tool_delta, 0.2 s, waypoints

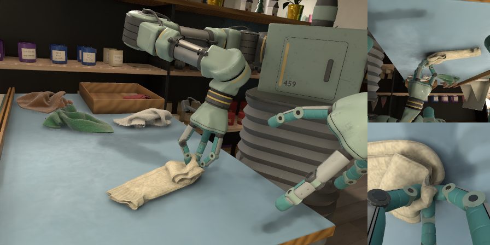R 56 287 638, -24 97 -6, 94 24 26, 8, tips 0 -14 145, 9 6 144, -10 5 144. L 198 168 394, -34 77 54, -53 32 -79, 142, tips 0 82 147, 71 -41 147, -71 -41 147. Base. Camera 320, 3 28 96, 99 -10 0

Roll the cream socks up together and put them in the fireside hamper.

R505505488481499494492t500507497i492494495m509495496 L501500500
